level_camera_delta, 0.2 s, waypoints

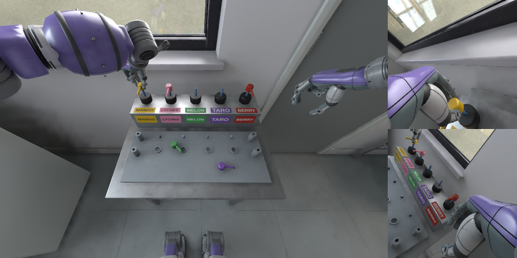R 337 296 293, 1 100 0, -49 0 87, 38, tips 15 20 124, 24 73 126, 6 73 125, -10 41 66. L -215 347 465, -4 100 3, 79 5 -62, 19, tips 15 -30 124, 23 -64 125, 6 -64 125, -10 -42 56. Base. Head 0 55. Camera 548, 0 82 57, 100 0 0

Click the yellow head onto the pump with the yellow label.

R500500501500500500501t500500500i500501500m499499500r500500499 L501506500500500500485t503471488i498516495m500514494r500500501 B500500500 E500500
